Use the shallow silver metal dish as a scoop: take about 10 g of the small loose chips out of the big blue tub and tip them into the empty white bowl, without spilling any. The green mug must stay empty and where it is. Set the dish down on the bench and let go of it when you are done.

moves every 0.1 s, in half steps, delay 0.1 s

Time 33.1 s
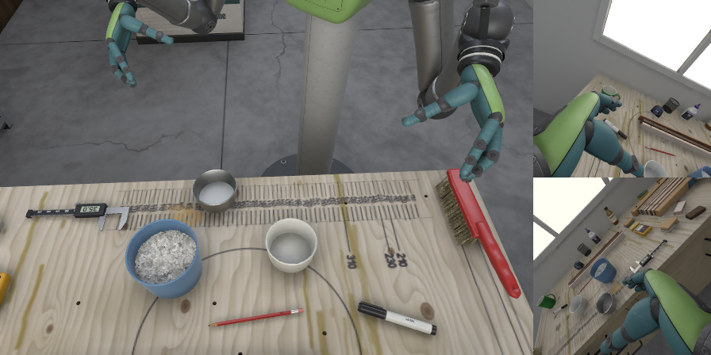C554 R435618416576537447436527428096t515488623i521606624m504606625r487607622l472604602e447652513 L563606343426550456448499586096t515512623i521394624m504394625r487393622l472396602e602658423

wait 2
Li501500500r500511501l500502501
Li502500500m501500500r500542494l502524507
Lm502500500r502564467l506554496
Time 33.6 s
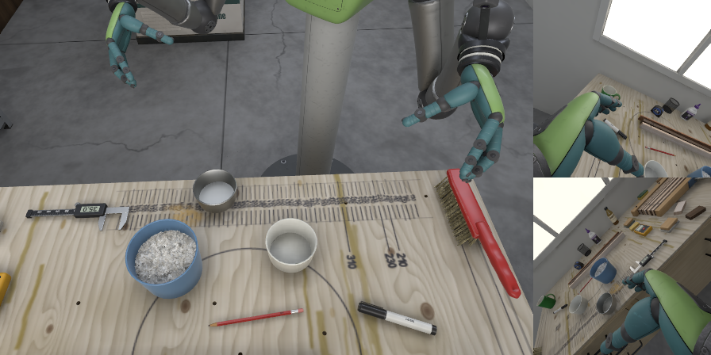C554 R435618416576537447436527428096t515488623i521606624m504606625r487607622l472604602e447652513 L563606343426550456448499586096t515512623i521394624m504394625r487395622l472396602e602658423

Li502500500r503553448l507562468
Lr502526452l504540454
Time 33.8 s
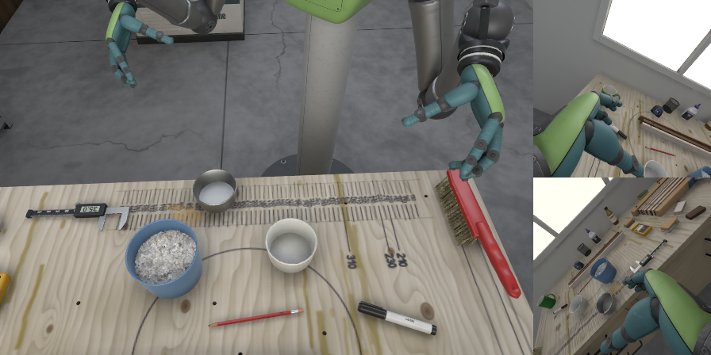C554 R435618416576537447436527428096t515488623i521606624m504606625r487607622l472604602e447652513 L563606343426550456448499586096t515512623i523395624m505394625r488435615l474421609e602658423

Ll502514464
Lr500500492
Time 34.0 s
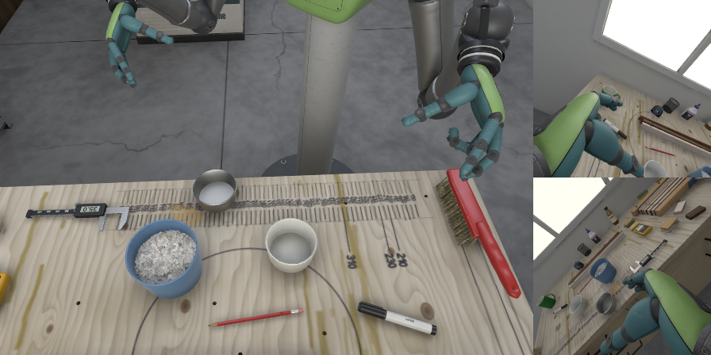C554 R435618416576537447436527428096t515488623i521606624m504606625r487607622l472604602e447652513 L563606343426550456448499586096t515512623i524395624m506394625r490460575l478461578e602658423

Li500502501r500499497l501499493
L485508496499504496500t500494501i500509501m500506500
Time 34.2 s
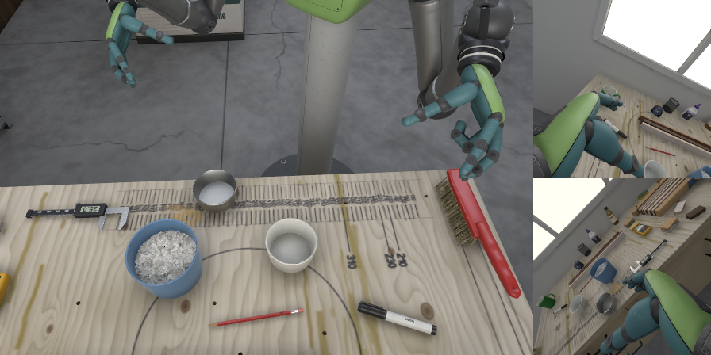C554 R435618416576537447436527428096t515488623i521606624m504606625r487607622l472604602e447652513 L563606343426550456448499586096t515512623i524395624m506394625r490460567l478462564e602658423

L462520490498508490500t500489501i500514501m500512500
L436532486497512485500t500489501i500512500m500512500l500500499
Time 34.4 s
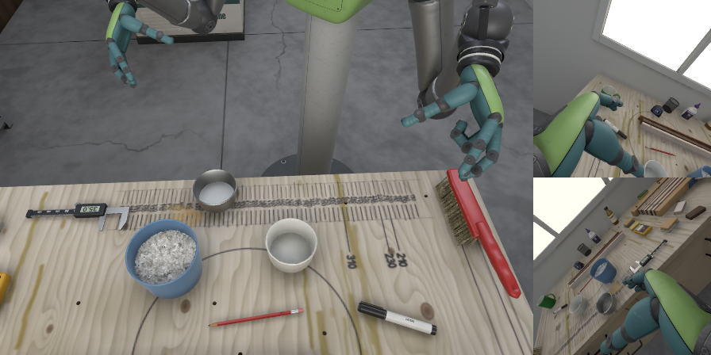C554 R435618416576537447436527428096t515488623i521606624m504606625r487607622l472604602e447652513 L562607342426551456449500586096t515511623i524397625m506395625r490460566l479461560e602657423

L418540484495516482500t500488500i500510499m500512500
L409544488495518479500t500487500i500511500m500512500
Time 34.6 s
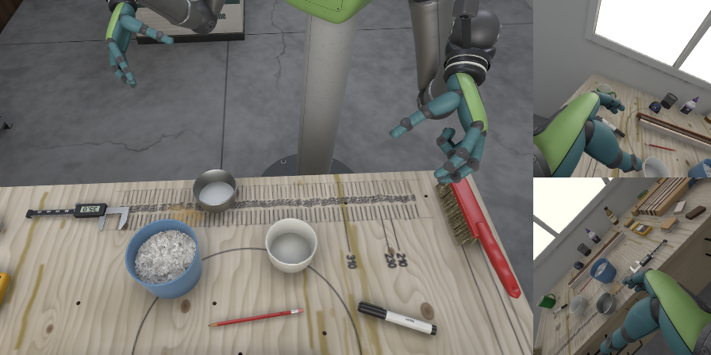C554 R435618416576537447436527428096t515488623i521606624m504606625r487607622l472604602e447652513 L555610341427555459453503588082t515503624i524408626m506404625r490459566l479461559e602658422

L404546496494520477500t500487500i500512500m500512500
L405542503494520477500t500487500i500513500m500512500
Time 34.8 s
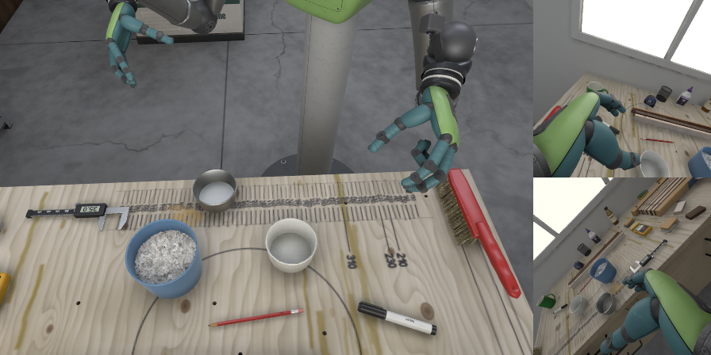C554 R435618416576537447436527428096t515488623i521606624m504606625r487607622l472604602e447652513 L545615339429560463460508591069t515496624i524413625m506411625r490459566l478461559e600658421

L402540510495518479500t500488500i500512500m500512500
L403536514495516482500t500490500i500505500m500512500e472498481
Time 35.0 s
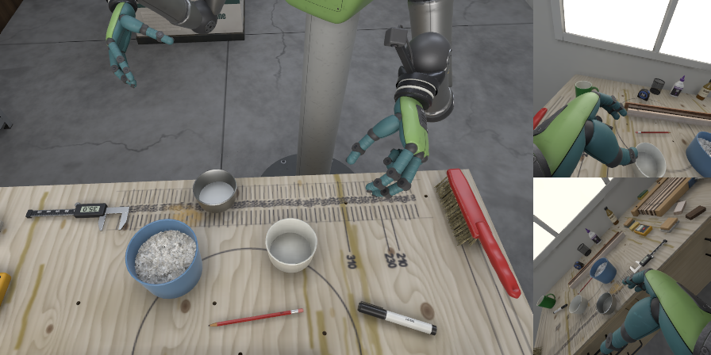C554 R435618416576537447436527428096t515488623i521606624m504606625r487607622l472604602e447652513 L535620340432565467468514594053t515488624i524421625m506418625r490459566l478461559e598658420

L402534520495518482500t500491500i500505500m500505500
L405534527496518481500t500498500i500503500m500505500
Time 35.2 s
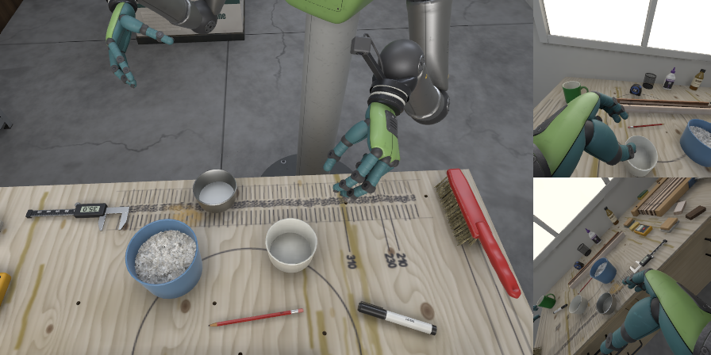C554 R435618416576537447436527428096t515488623i521606624m504606625r487607622l472604602e447652513 L524624341434569470475518595039t515481624i524428625m506426625r490459566l478461559e595658418

L406538536495518479500t500497500
L414540548495518479500
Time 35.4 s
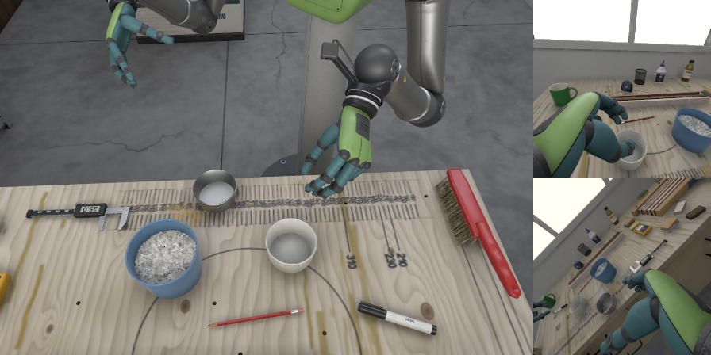C554 R435618416576537447436527428096t515488623i521606624m504606625r487607622l472604602e447652513 L514628344438573473482521596034t515477624i524429625m506428625r490459566l478461559e591658416

L423540558495518479500t501490498i499505499m500506498r500500498l501500498e473502499
L428542565496520476500t500498500i500501500m500502500r500501500l501500500
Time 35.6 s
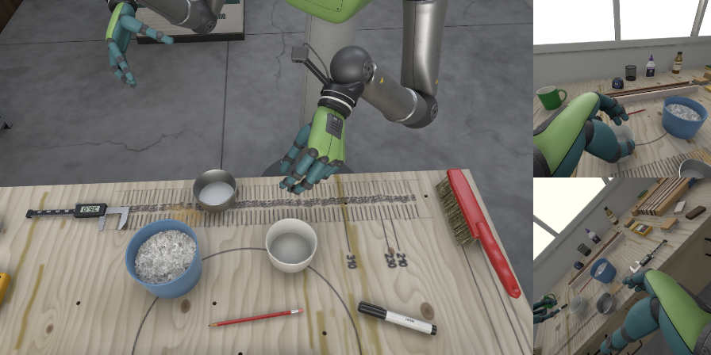C554 R435618416576537447436527428096t515488623i521606624m504606625r487607622l472604602e447652513 L505633349442578475491524597031t515477624i524430625m506430625r490459566l478461559e587658416

L429544566494522475500t500501500i500499500m501499500r500500501
L431544565494522477500r500500501l500500501
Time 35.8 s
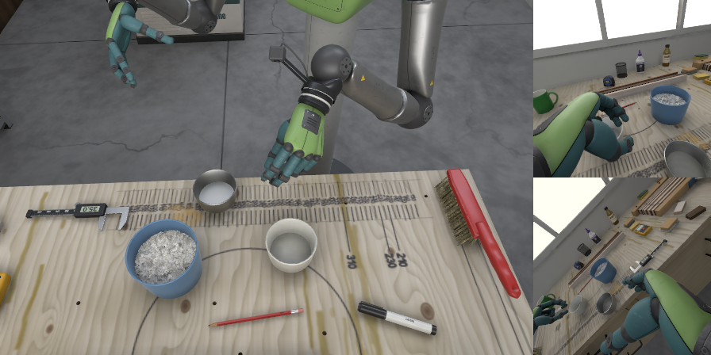C554 R435618416576537447436527428096t515488623i521606624m504606625r487607622l472604602e447652513 L497637356448582478500526597023t516472623i523433625m506434624r490460565l479461558e584659416

L431546565494522477500i500499500
L429550559496520476500e464500501
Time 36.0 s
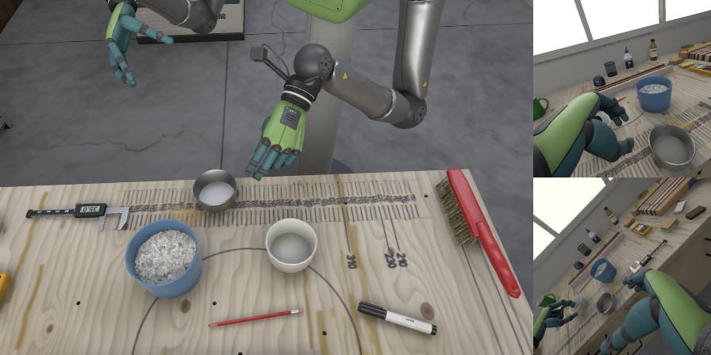C554 R435618416576537447436527428096t515488623i521606624m504606625r487607622l472604602e447652513 L489642363454586480510528596029t515475624i524431625m506431625r490460566l479461559e580659417

L428556550496518476500e460498499
L435554536496516481500e464498501
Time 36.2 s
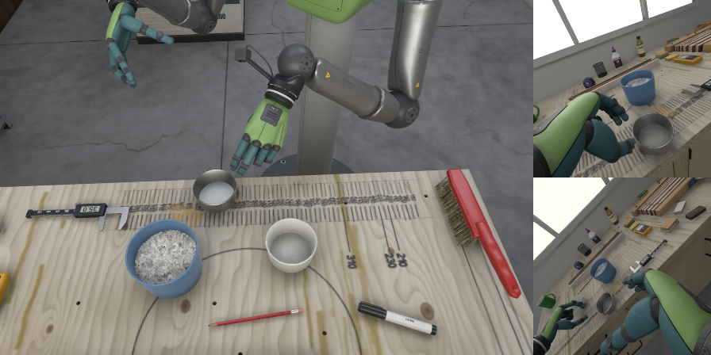C554 R435618416576537447436527428096t515488623i521606624m504606625r487607622l472604602e447652513 L482648370460590482520528594030t515476624i524431625m507430625r490460566l479461559e576659417

L449544521496512488500
L468526510498508494500
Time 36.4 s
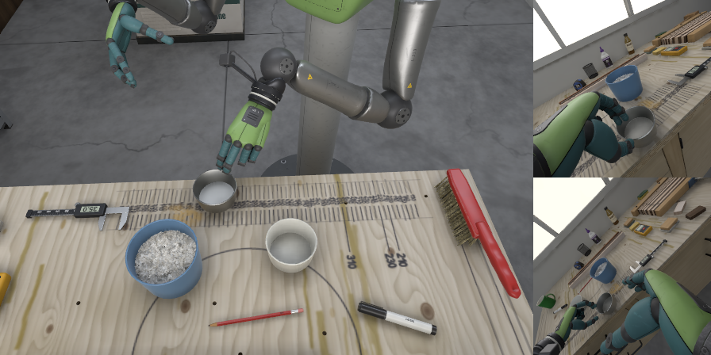C554 R435618416576537447436527428096t515488623i521606624m504606625r487607622l472604602e447652513 L475654374466592482527528592030t515476624i524431625m507430625r490460566l479461559e572659417

L488510504
L497502500
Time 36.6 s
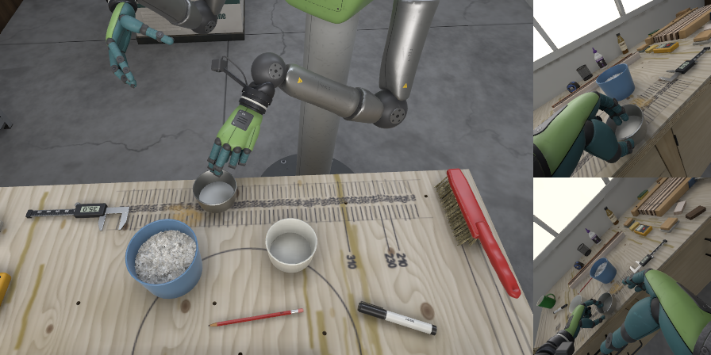C554 R435618416576537447436527428096t515488623i521606624m504606625r487607622l472604602e447652513 L471657375468593482531528591030t515476624i524431625m507430625r490460566l479461559e570659417

L500500497500500500500
L502500499
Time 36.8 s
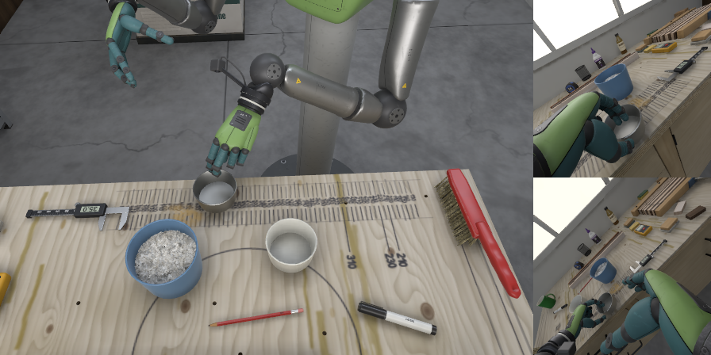C554 R435618416576537447436527428096t515488623i521606624m504606625r487607622l472604602e447652513 L471657375468593483532528591030t515476624i524431625m507430625r490460566l479461559e570659417

L504510495t500498500m499501500
L506526488t501491498i500504499m499504499r500500499l500500499
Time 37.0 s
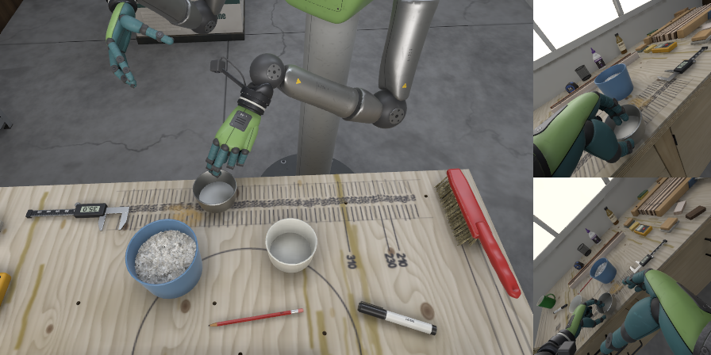C554 R435618416576537447436527428096t515488623i521606624m504606625r487607622l472604602e447652513 L471657375468593483532528591030t515476624i524431625m507430625r490460566l479461559e570659417

L505538487t500497500i500501500m500501500r501500500l501500500
L503538493t500491498i500504499m500504499r500500498l500500499
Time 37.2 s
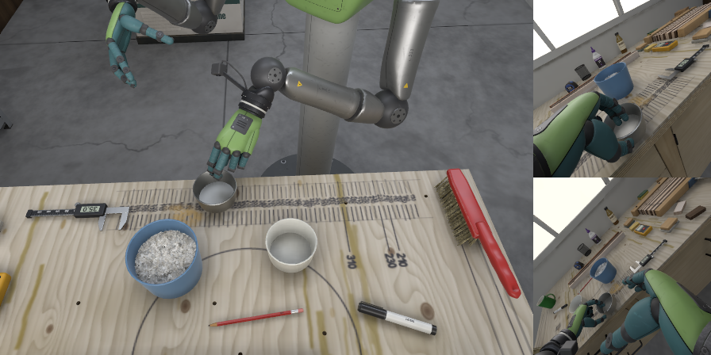C554 R435618416576537447436527428096t515488623i521606624m504606625r487607622l472604602e447652513 L471661373468593483532528591024t516472623i524433625m506432625r490460565l478461559e572659418

L500534497t499503501i500500501m500500501r500500501l500500501
L500532500t500498500i500501500m500502500r499500500l500500499
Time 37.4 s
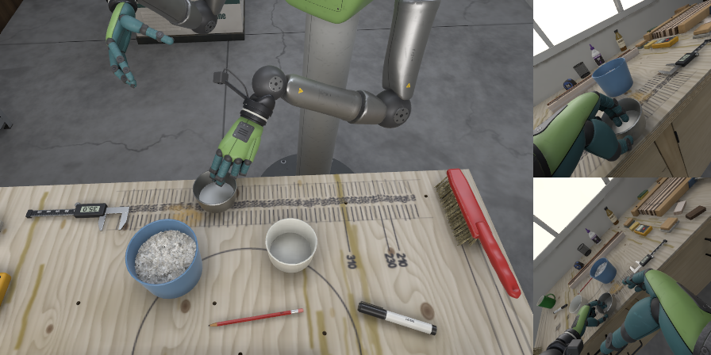C554 R435618416576537447436527428096t515488623i521606624m504606625r487607622l472604602e447652513 L472664373468593483532528591023t515471623i524433625m506433625r490460565l479461559e573660418

L500524500t500505502i500499501m500499501r500500501l500500501
Lt500503501i500499500
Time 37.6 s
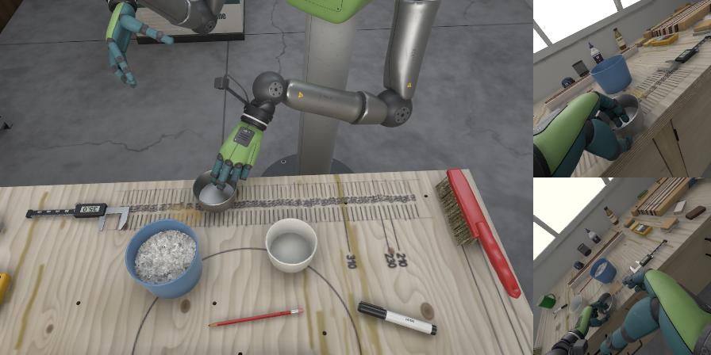C554 R435618416576537447436527428096t515488623i521606624m504606625r487607622l472604602e447652513 L472668373468593483531528591021t515470623i524434625m506434625r490460566l478461559e574660420

Lt500505501
Lt500506501
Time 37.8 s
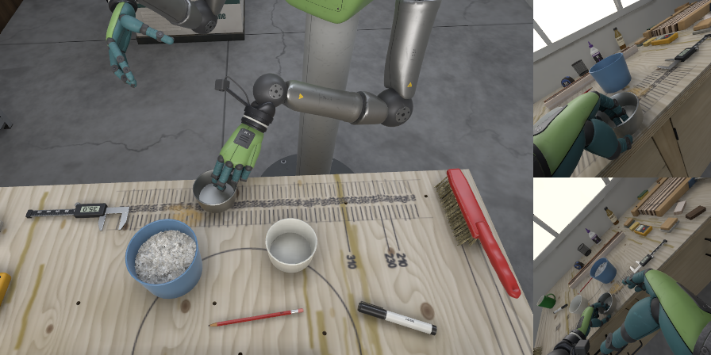C554 R435618416576537447436527428096t515488623i521606624m504606625r487607622l472604602e447652513 L472668373468593482531528591022t515470624i524433625m506433626r490460566l478461560e574660420

Lt500504501m500501500
L500502503t500502501
L500498507t500496499i500503499m500504498r500500499l501500499
L500496510t501486496i499508498m500508497r500500497l501500497
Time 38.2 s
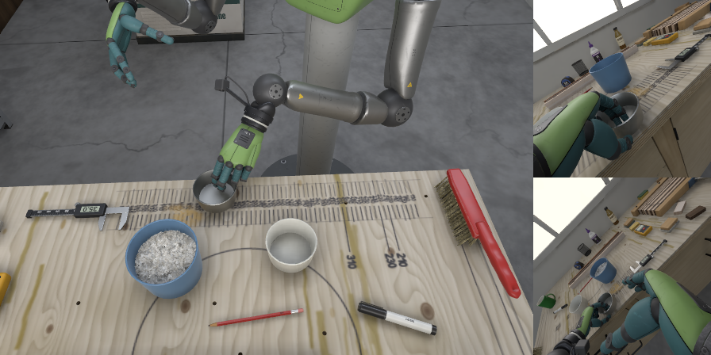C554 R435618416576537447436527428096t515488623i521606624m504606625r487607622l472604602e447652513 L472668373468593483531528591021t515469624i524433625m506434625r490460566l478461560e574660420

Lt503473489i498515496m499514494
Lt504467484i498517494m499516493r500500497
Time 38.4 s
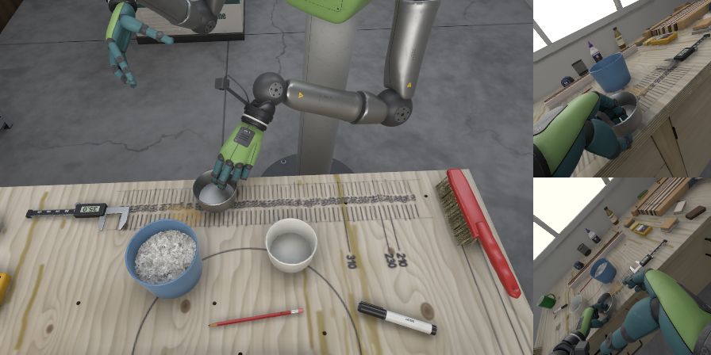C554 R435618416576537447436527428096t515488623i521606624m504606625r487607622l472604602e447652513 L472668374468593483532528591014t516466623i523436624m506437624r490460565l479461559e574660420

Lt503476487i498513495r500500497l501500498
Li498513495m500513494l501499498
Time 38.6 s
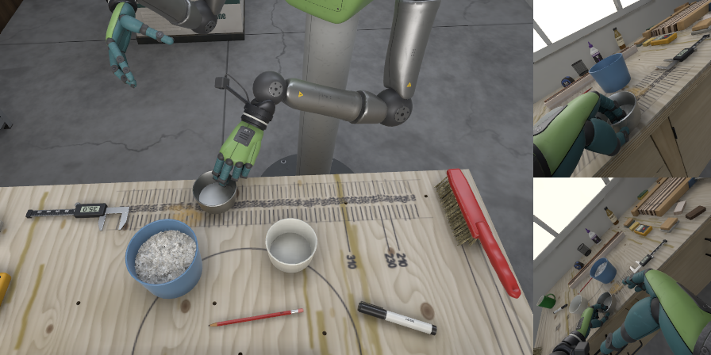C554 R435618416576537447436527428096t515488623i521606624m504606625r487607622l472604602e447652513 L472668374468593483532528591000t517455619i523441623m506442622r490460563l479461557e574660420

Lt503478488i498514495r500500497l501499498
L498484497502500499500t503477488i499515495m499514494r500500497l500500498e494496487
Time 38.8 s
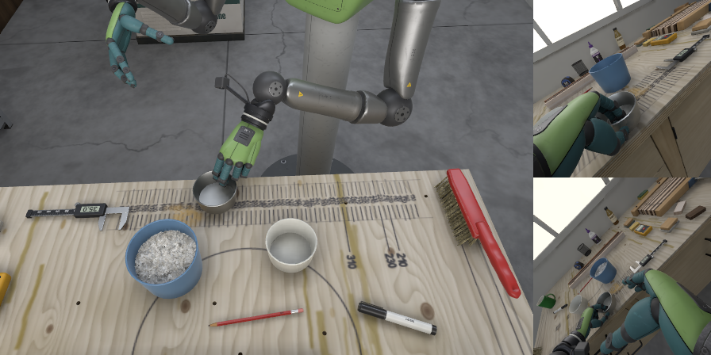C554 R435618416576537447436527428096t515488623i521606624m504606625r487607622l472604602e447652513 L472668374468593483532528591000t517454619i522441623m506442622r490460561l479461556e574660420

L497462492504498499500i499516494m498514493l500500498e480492482
L494442487506494498500t502475486m498515493r500499497l500500498e466488475
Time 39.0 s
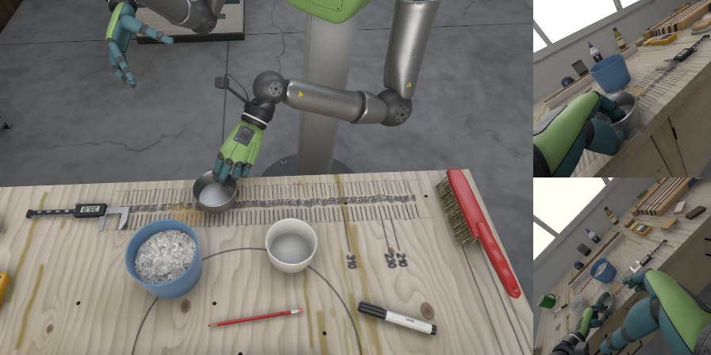C554 R435618416576537447436527428096t515488623i521606624m504606625r487607622l472604602e447652513 L471667374468593483532527591000t517455620i522442624m507443623r490460560l479460554e574660419

L489434484507492500500i497517493l500499498e459476455
L481424472513488498500e444462437
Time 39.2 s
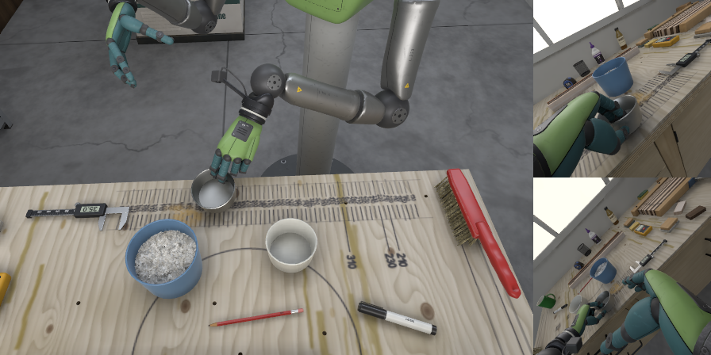C554 R435618416576537447436527428096t515488623i521606624m504606625r487607622l472604602e447652513 L471661373469594484530525592000t517455620i524442624m504443623r490460558l479460553e570659417

L473418458519482496500e426446425
L465414449522478497500t502475486i498519492m504514492r499499499l500499499e417430419
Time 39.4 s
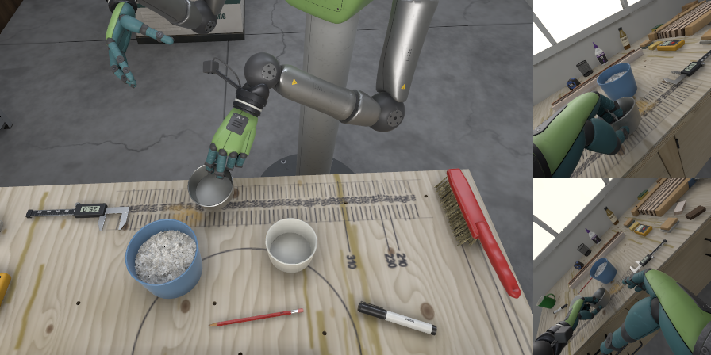C554 R435618416576537447436527428096t515488623i521606624m504606625r487607622l472604602e447652513 L469653370470594487526521594000t517455620i523441625m501445623r490459557l479459552e565655410

L464422445525476497500e426416415
L467434442526476499500e439412423
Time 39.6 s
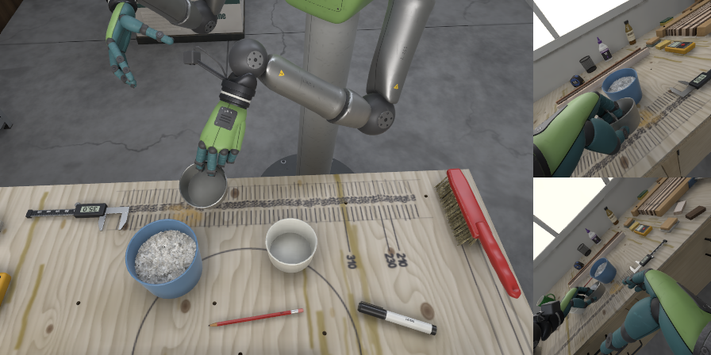C554 R435618416576537447436527428096t515488623i521606624m504606625r487607622l472604602e447652513 L465644365472596493519513597000t517455620i523441625m502445623r490459557l479459552e555648401

L468448444527476501500t500475486i495517492r500498499e451416437
L471464447528476505500e461430454
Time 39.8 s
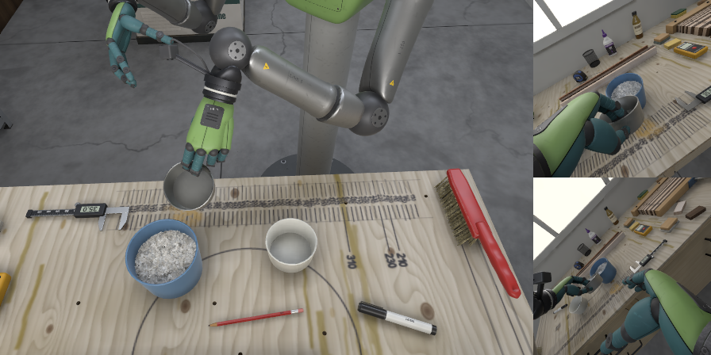C554 R435618416576537447436527428096t515488623i521606624m504606625r487607622l472604602e447652513 L462636360472596500510503599000t519455620i526443624m508444624r490458556l478458551e549638393

L475478454526476509500e472448471
L478486457525476512500e480456478
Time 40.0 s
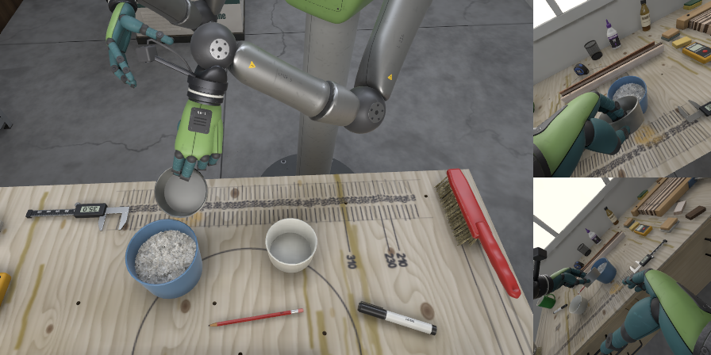C554 R435618416576537447436527428096t515488623i521606624m504606625r487607622l472604602e447652513 L458632354471595508501492600000t518455620i523442624m509444624r490457556l478458551e544630388

L479490459525478512500e484458480
L479490459525478512500e484458480
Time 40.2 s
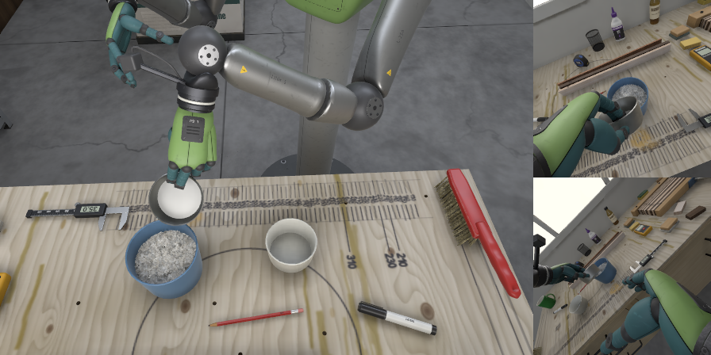C554 R435618416576537447436527428096t515488623i521606624m504606625r487607622l472604602e447652513 L455631350466593514493482598000t517455620i523442624m509444624r490457556l478458551e542625385

L480490460525478512500e485460481
L483490461526478513500e489460484
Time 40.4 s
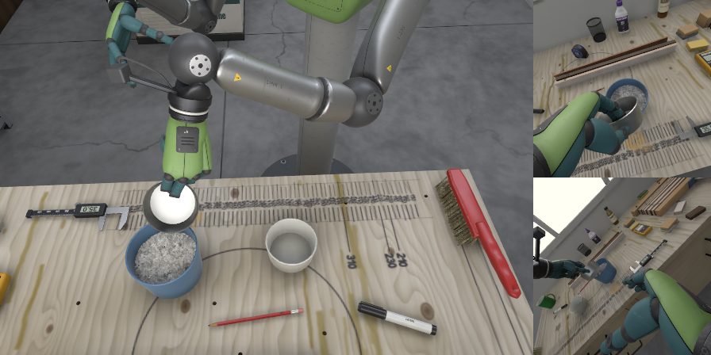C554 R435618416576537447436527428096t515488623i521606624m504606625r487607622l472604602e447652513 L453630346461590521486472595000t517455620i523442624m509444624r490457556l478458551e540621383

L483490461525478514500e491460484
L487492463525476514500e493462486
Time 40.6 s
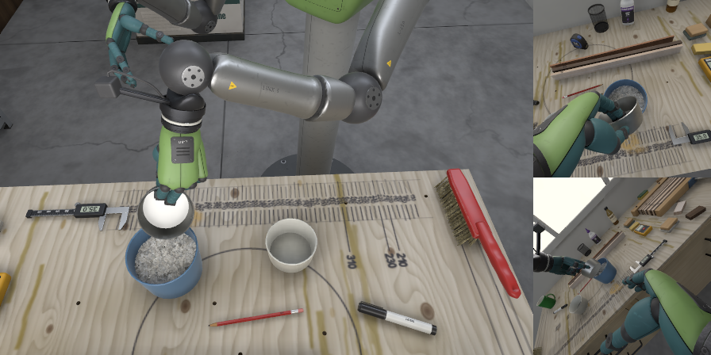C554 R435618416576537447436527428096t515488623i521606624m504606625r487607622l472604602e447652513 L450628342455585526480462590000t517455620i523442624m509444624r490457556l478458551e538616381

L487492468525476514500e490468490
L490492468525478514500
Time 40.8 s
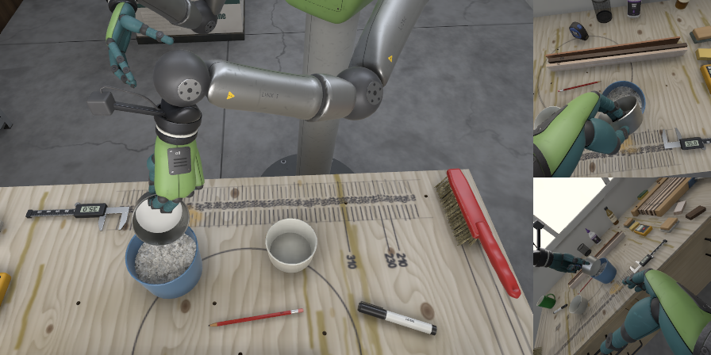C554 R435618416576537447436527428096t515488623i521606624m504606625r487607622l472604602e447652513 L448627338448580530475452584000t517455620i523442624m509444624r490457556l478458551e538612379

L489492471523478516500
L492494474523478516500
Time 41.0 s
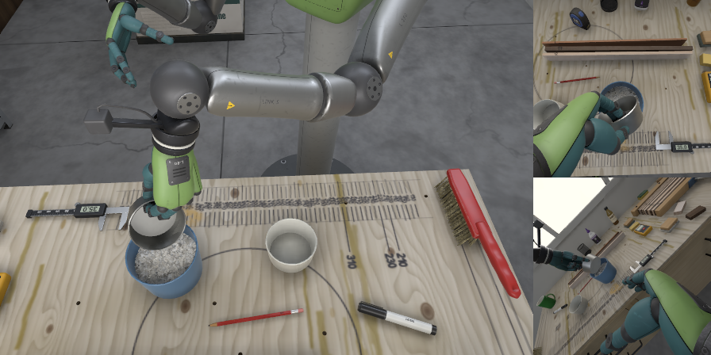C554 R435618416576537447436527428096t515488623i521606624m504606625r487607622l472604602e447652513 L447626335441574533471443577000t517454620i523442624m509444624r490457556l478458551e536609379

L494492475523478516500t502476487m496515491
L497494478521476517500
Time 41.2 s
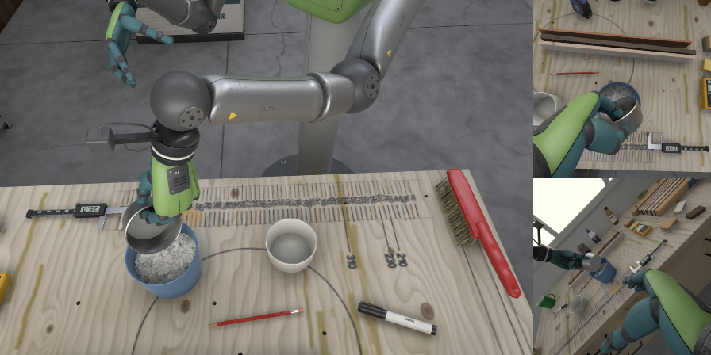C554 R435618416576537447436527428096t515488623i521606624m504606625r487607622l472604602e447652513 L446625332434568534468435569000t517454620i523442624m509444624r490457556l478458551e535608379

L499496481520476518500
L501498487517480515500
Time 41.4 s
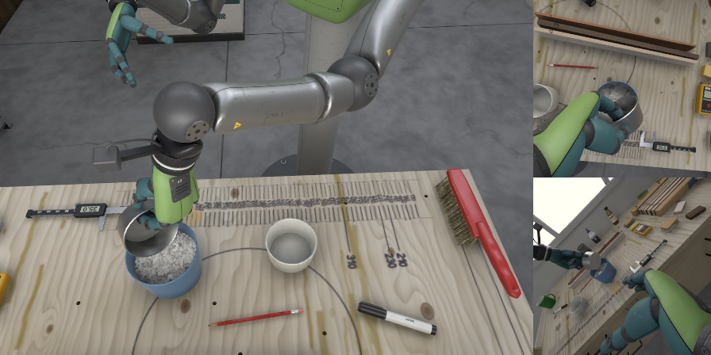C554 R435618416576537447436527428096t515488623i521606624m504606625r487607622l472604602e447652513 L445624329428560533467427560000t517455620i523442624m510444624r490457556l478458551e534607379

L500498490514486512500
L501498494507492507500
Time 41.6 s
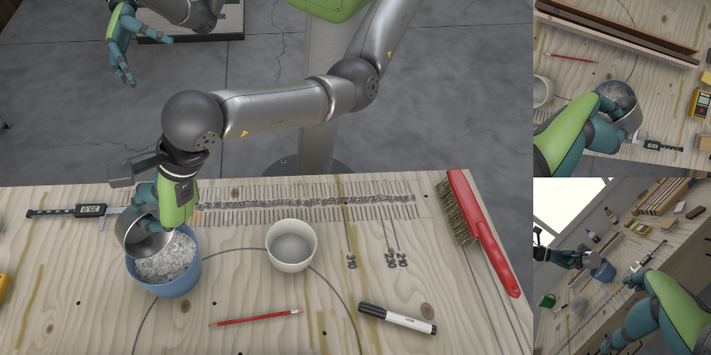C554 R435618416576537447436527428096t515488623i521606624m504606625r487607622l472604602e447652513 L445624328422554531467421552000t517455620i523442624m509444624r490457556l478458551e535608379

L502500499502496503500
hold
